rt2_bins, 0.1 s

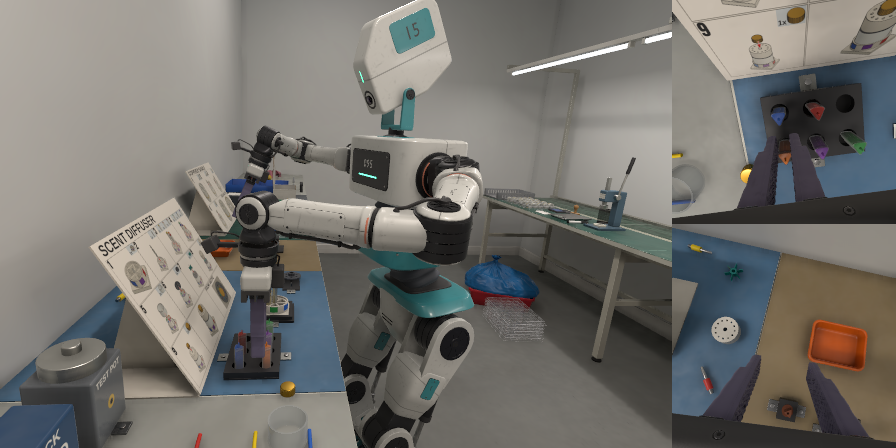R 439 -328 179, 37 -9 -92, -22 -97 0, 60. L 502 277 53, 0 0 -100, -29 -96 0, 16. Base. Camera 641 918 449, -39 -89 -24, -92 39 5

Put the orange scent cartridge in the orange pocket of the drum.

0 128 128 128 128 128 128 136 128 128 130 128 128 128 255 128 128 128
